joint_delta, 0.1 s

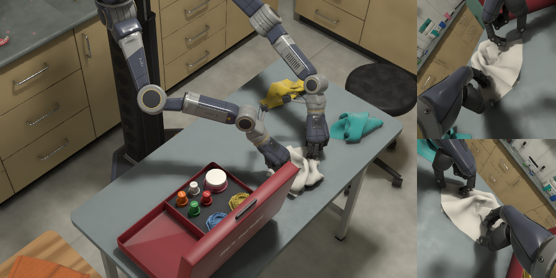R joints 15 52 -69 50 37 -44 20, 652 -70 836, 0 1 -100, 95 31 0, 27, tips 15 27 124, 23 69 125, 6 68 125, -10 40 65, -21 39 59. L joints 5 59 -54 18 77 -43 -51, 681 88 815, 0 0 -100, -71 71 0, 36, tips 15 -21 124, 24 -72 125, 6 -72 125, -10 -40 66, -21 -39 59. Torso joints 654. Base. Camera 1310 -1147 2353, -45 50 -74, 74 67 0

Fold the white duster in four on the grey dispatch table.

R486493504467503526490498t500500501i501498500m500498500r500500501l500500501 L497500501492501500496501t500500500i500499500m500499501r500500500l500500500 B500500500
